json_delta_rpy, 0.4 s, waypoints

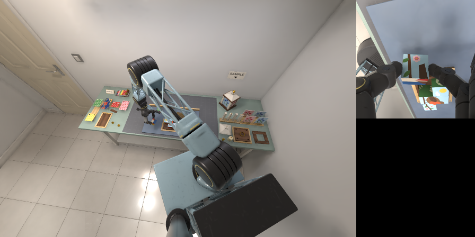R 705 171 111, -19 -13 -97, 73 -68 -5, 39, tips 0 -33 176, 30 102 174, 0 30 178, -30 106 171. Base. Head -22 57. Camera 5 178 1153, 50 -20 -84, -37 -93 0

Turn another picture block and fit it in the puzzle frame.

{"arm": {"position": {"x": -21.3, "y": -26.5, "z": 8.5}, "rotation": {"roll": 11.0, "pitch": -11.7, "yaw": 3.7}, "grip": 0.16, "thumb": {"thumb_x": 0.0, "thumb_y": 11.7, "thumb_z": -3.0}, "index": {"index_x": 0.0, "index_y": 5.9, "index_z": -4.4}, "middle": {"middle_x": 0.0, "middle_y": -17.7, "middle_z": -4.9}, "ring": {"ring_x": 0.0, "ring_y": -6.2, "ring_z": 2.7}}}
